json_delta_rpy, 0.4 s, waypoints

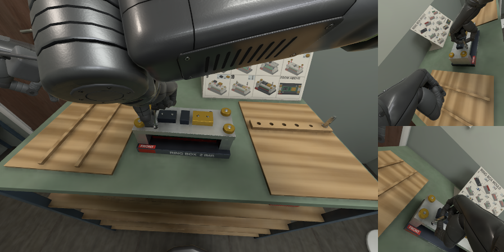R 470 54 114, 9 -2 -100, 99 -15 9, 2, tips 18 34 106, 19 56 108, 6 45 63, -10 43 56, -22 42 51. L 508 281 153, 0 0 -100, -60 80 0, 0, tips 21 -44 80, 17 -47 124, 6 -43 75, -10 -41 67, -23 -38 60. Base. Head -4 30. Camera 226 -5 338, 69 -7 -72, -8 -100 2

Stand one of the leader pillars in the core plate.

{"right": {"position": {"x": -0.2, "y": 0.1, "z": -3.8}, "rotation": {"roll": 0.1, "pitch": 0.0, "yaw": 0.0}, "grip": 0.00, "thumb": {"thumb_x": 0.7, "thumb_y": 5.1, "thumb_z": -2.1}, "index": {"index_x": 0.8, "index_y": -4.9, "index_z": -2.9}, "middle": {"middle_x": 0.0, "middle_y": 0.2, "middle_z": 0.7}, "ring": {"ring_x": -0.1, "ring_y": 0.2, "ring_z": -0.2}, "little": {"little_x": 0.5, "little_y": 0.1, "little_z": 0.8}}, "left": {"thumb": {"thumb_x": 0.0, "thumb_y": -0.3, "thumb_z": 0.0}, "index": {"index_x": -0.3, "index_y": -1.3, "index_z": 0.4}, "middle": {"middle_x": -0.1, "middle_y": 0.1, "middle_z": 0.3}, "ring": {"ring_x": 0.2, "ring_y": 0.4, "ring_z": 0.3}, "little": {"little_x": 0.0, "little_y": 0.0, "little_z": -0.1}}, "base": {"forward": 0.0, "left": 0.1, "turn_left": 0.0}, "head": {"pan": 0.1, "tilt": 0.0}}
